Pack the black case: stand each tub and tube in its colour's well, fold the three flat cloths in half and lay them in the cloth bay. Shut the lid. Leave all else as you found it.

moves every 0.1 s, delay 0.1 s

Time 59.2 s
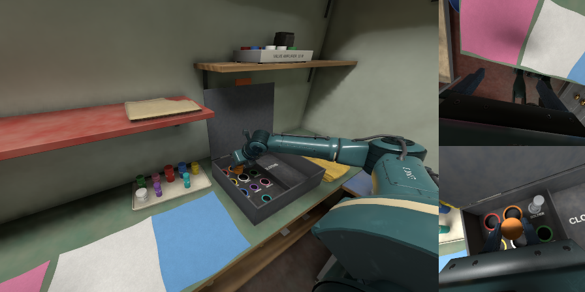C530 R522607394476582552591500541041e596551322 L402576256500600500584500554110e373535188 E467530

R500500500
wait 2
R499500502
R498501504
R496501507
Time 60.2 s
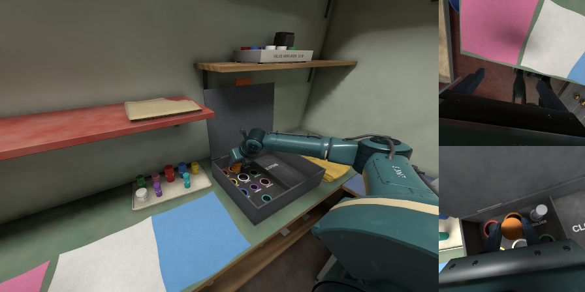C530 R519608400476582552591500541041e591553326 L402576256500600500584500554110e373535188 E467530

R496502509
R498503505
R499502502
R500501501
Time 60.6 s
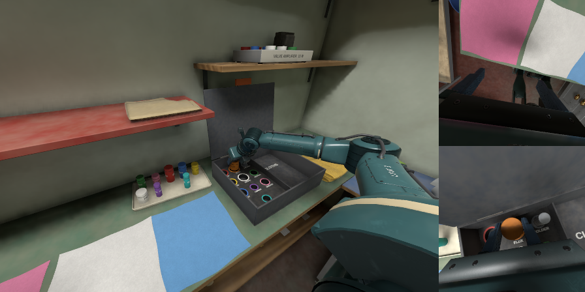C530 R518609403476582552591500541041e589554327 L402576256500600500584500554110e373535188 E467530

hold
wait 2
R500501500
R500502500
R500503500
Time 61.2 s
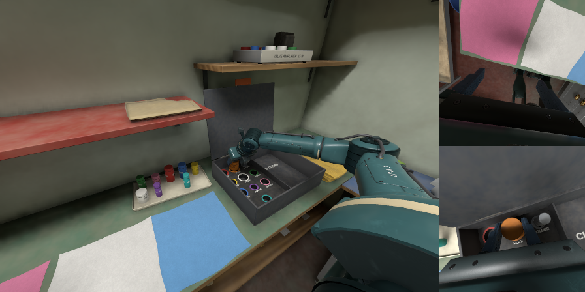C530 R518609403476582552591500541041e589554327 L402576256500600500584500554110e373535188 E467530

R500504500
R500503500
R500502500
hold
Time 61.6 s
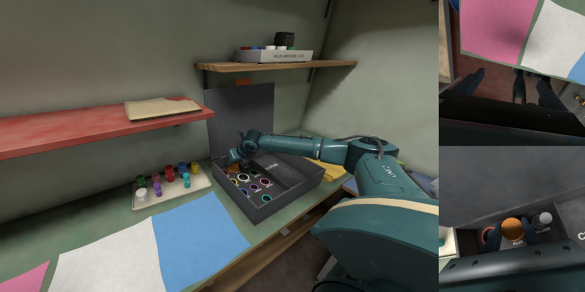C530 R518611403476582552591500541041e589554327 L402576256500600500584500554110e373535188 E467530

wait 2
R500501500
R500502500
R500504499
R500506499
